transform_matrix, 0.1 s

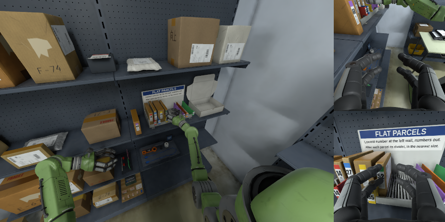R 758 -315 1143, 99 15 0, 15 -99 0, 31, tips 18 -23 147, 18 23 146, -18 23 146, -18 -23 146. L 566 119 1062, 10 -89 -45, -99 -11 0, 36, tips 18 26 147, 18 -26 146, -18 -26 146, -18 26 146. Base. Head -22 35. Camera 116 -32 1654, 76 -30 -58, -37 -93 0
right matrix: 0.001 0.151 0.988 0.758 0.000 -0.988 0.151 -0.315 1.000 0.000 -0.001 1.143; gripper: 0.031; thumb: 0.018 -0.023 0.147; index: 0.018 0.023 0.146; middle: -0.018 0.023 0.146; ring: -0.018 -0.023 0.146
left matrix: 0.047 -0.994 0.102 0.566 -0.443 -0.112 -0.890 0.119 0.895 -0.004 -0.445 1.062; gripper: 0.036; thumb: 0.018 0.026 0.147; index: 0.018 -0.026 0.146; middle: -0.018 -0.026 0.146; ring: -0.018 0.026 0.146
base: 0.000 0.000 0.000
head: -0.376 0.615

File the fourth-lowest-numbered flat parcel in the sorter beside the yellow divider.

right matrix: 0.003 0.151 0.989 0.754 0.000 -0.989 0.151 -0.315 1.000 -0.001 -0.003 1.145; middle: -0.018 0.022 0.146
left matrix: 0.046 -0.994 0.102 0.566 -0.443 -0.112 -0.890 0.119 0.895 -0.004 -0.445 1.062; gripper: 0.037
